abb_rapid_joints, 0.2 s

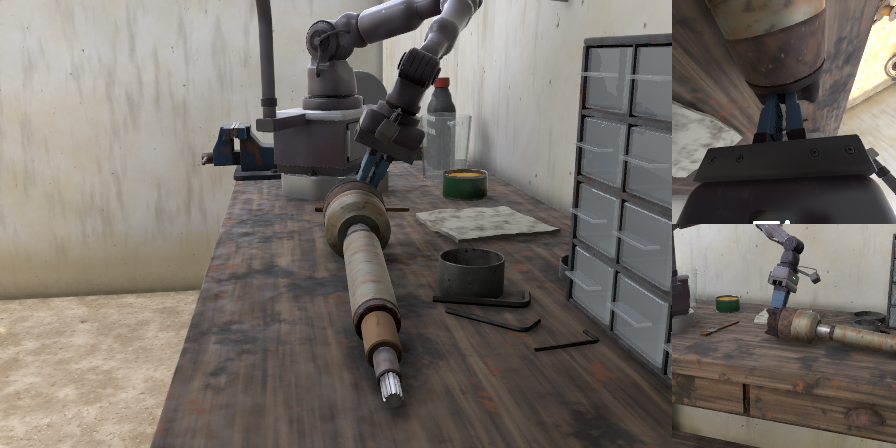R joints 7 74 -65 92 46 61 -15, 231 -353 980, -41 -10 -91, -81 -42 41, 8. Camera 626 -1290 1169, -42 87 -25, 90 43 -2
MoveAbsJ [6.6,74.4,-64.8,92.2,46.1,61.0,-15.0], vmax, fine, tool0;
g_MoveTo 8.4;

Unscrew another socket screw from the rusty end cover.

MoveAbsJ [-0.9,91.2,-72.0,82.7,33.8,69.3,0.3], vmax, fine, tool0;
g_MoveTo 0.0;
